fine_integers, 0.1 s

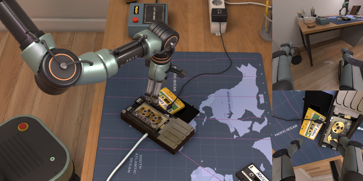R 396 -519 77, -1 6 -100, -91 -42 -2, 75, tips 0 -49 146, 12 44 147, -12 43 147. L 503 355 78, 33 -90 -28, -94 -33 -4, 126, tips 0 75 145, 12 -74 147, -12 -74 147. Camera -249 -1206 1137, 42 52 -75, 75 -66 -4
39578,-51876,7714,-26075,16641,618,7525,0,-4896,14579,1152,4386,14670,-1152,4292,14659,50285,35459,7846,16807,-12358,13064,12610,0,7515,14544,1152,-7409,14653,-1152,-7409,14652

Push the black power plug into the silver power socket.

41878,-50357,7643,-27375,15049,-23,6660,0,-4132,14572,1152,3963,14666,-1152,3934,14653,50294,35456,7822,16799,-12358,13073,12610,0,7516,14543,1152,-7410,14652,-1152,-7410,14652
